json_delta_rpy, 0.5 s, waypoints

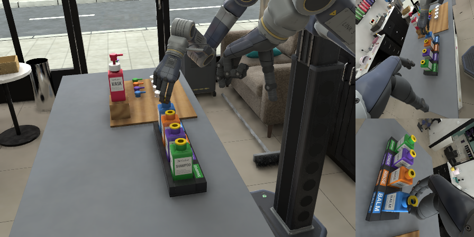R 459 11 155, 23 -12 -97, 48 88 0, 23, tips 15 27 124, 24 64 125, 7 66 125, -10 43 56, -22 42 51. L 381 447 351, 0 0 -100, -48 87 0, 96, tips 15 12 123, 23 -106 124, 6 -106 125, -10 -40 66, -21 -39 60. Base. Camera 683 1043 627, -22 -86 -46, -96 26 -3

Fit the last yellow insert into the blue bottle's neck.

{"right": {"position": {"x": -3.7, "y": 2.2, "z": -1.2}, "rotation": {"roll": 2.3, "pitch": 3.9, "yaw": 0.1}, "grip": 0.08, "thumb": {"thumb_x": -0.1, "thumb_y": 10.7, "thumb_z": -2.2}, "index": {"index_x": -0.8, "index_y": -4.8, "index_z": -1.2}, "middle": {"middle_x": -0.2, "middle_y": -5.9, "middle_z": -1.9}, "ring": {"ring_x": -0.2, "ring_y": -0.2, "ring_z": -0.2}, "little": {"little_x": 0.5, "little_y": -0.5, "little_z": 0.6}}, "left": {"position": {"x": 0.1, "y": 0.2, "z": -0.1}, "thumb": {"thumb_x": -0.1, "thumb_y": -0.3, "thumb_z": 0.1}, "index": {"index_x": -0.6, "index_y": -0.1, "index_z": -0.1}, "middle": {"middle_x": -0.4, "middle_y": 0.0, "middle_z": 0.0}, "ring": {"ring_x": -0.1, "ring_y": 0.0, "ring_z": 0.0}, "little": {"little_x": 0.5, "little_y": -0.1, "little_z": 0.4}}}
